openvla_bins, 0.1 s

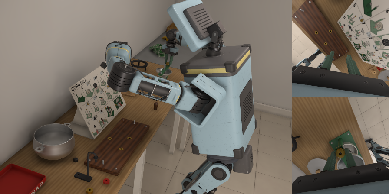R 159 -247 2308, -11 88 46, 80 35 -48, 29. L -147 -51 1651, -11 87 47, -35 -48 80, 39. Base. Camera 1020, 10 -88 -47

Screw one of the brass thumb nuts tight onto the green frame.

128 128 128 125 140 136 1 128 128 128 128 128 128 92 128 128 128
